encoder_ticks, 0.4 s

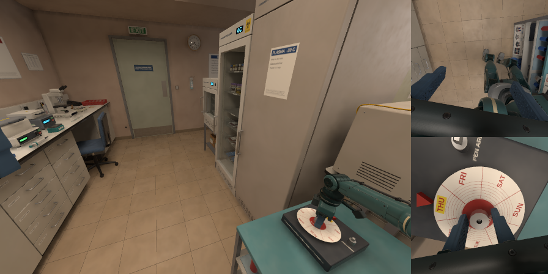R joints 60 53 -72 54 79 -75 133, 518 -487 78, 0 0 -100, -72 69 0, 39. L joints 170 62 -120 113 -41 115 -127, 260 290 553, 0 0 -100, 0 -100 0, 110. Torso joints 487. Base. Camera 122 -1 649, 91 -1 -41, -1 -100 0
2736,2648,1231,2659,2948,1194,3565,39,3978,2749,683,3333,1586,3358,602,110,487,0,0,2048

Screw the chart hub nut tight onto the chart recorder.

2751,2652,1197,2661,2968,1206,2948,39,3978,2750,683,3333,1586,3357,602,110,487,0,0,2048
